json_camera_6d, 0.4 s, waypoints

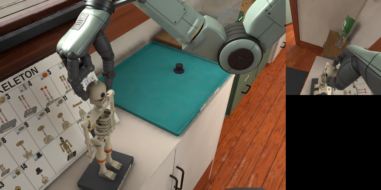R -104 -17 633, 17 87 47, -75 42 -50, 24, tips 20 27 148, 20 86 150, 8 54 76, -13 51 67. Camera 694, 0 -78 -63
{"arm": {"position": [-0.104, -0.017, 0.633], "rotation": [0.634, 0.269, -0.725, -0.755, 0.419, -0.504], "gripper": 0.024, "thumb": [0.020, 0.027, 0.148], "index": [0.020, 0.086, 0.150], "middle": [0.008, 0.054, 0.076], "ring": [-0.013, 0.051, 0.067]}}

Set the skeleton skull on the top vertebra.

{"arm": {"position": [-0.104, -0.014, 0.635], "rotation": [0.629, 0.270, -0.729, -0.761, 0.404, -0.507], "gripper": 0.008, "thumb": [0.022, 0.041, 0.145], "index": [0.022, 0.072, 0.147], "middle": [0.008, 0.054, 0.076], "ring": [-0.013, 0.051, 0.067]}}
